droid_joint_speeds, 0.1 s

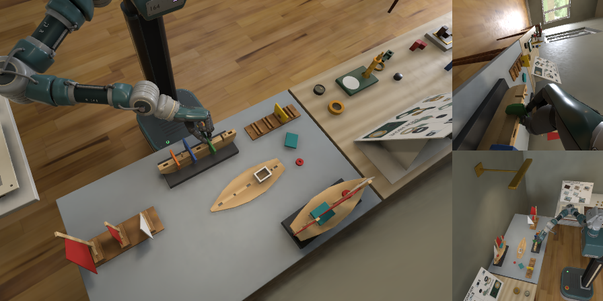R joints 62 63 -77 120 59 -29 -33, 531 -89 105, 65 6 -75, 6 99 13, 0, tips 14 38 124, 16 53 126, 6 45 62, -10 43 55, -22 42 50. Torso joints 636. Base. Camera 874 -294 825, -34 29 -89, 55 83 6

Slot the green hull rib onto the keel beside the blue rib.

[0.00, 0.00, 0.00, 0.00, 0.00, 0.00, 0.00, 1.00, 0.000, 0.000, 0.000, 0.000, 0.000, 0.000, 0.000, 0.000, 0.000, 0.000, 0.000, 0.000, 0.000, 0.000, 0.000, 0.000, 0.000, 0.000, 0.00]
